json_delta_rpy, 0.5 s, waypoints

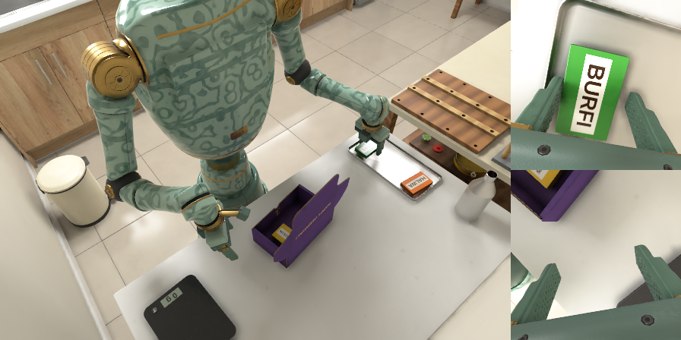R 360 -192 157, 10 22 -97, 90 -44 0, 80. L 291 448 20, -1 18 -98, 100 4 0, 66. Base. Camera 801 -361 1001, -54 33 -77, 59 80 -7

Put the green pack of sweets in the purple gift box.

{"right": {"position": {"x": 0.1, "y": 0.0, "z": 0.0}}, "left": {"position": {"x": 0.2, "y": -0.9, "z": -0.7}, "grip": 0.52}}
